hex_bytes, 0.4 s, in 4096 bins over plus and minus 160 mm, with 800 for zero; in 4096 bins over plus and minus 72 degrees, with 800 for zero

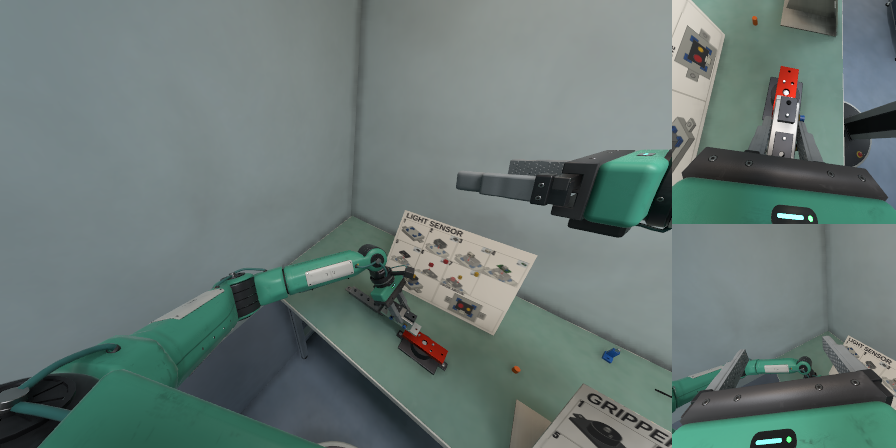R 200 130 254, -51 32 80, 86 11 51, 110. L 204 655 356, 48 77 -41, -64 0 -77, 36. Base. Head 15 40. Camera 1637, 0 64 77, 100 0 0

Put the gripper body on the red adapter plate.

8027F88078008008000009517FB93A800800800C3E7FE7FE7FF800800
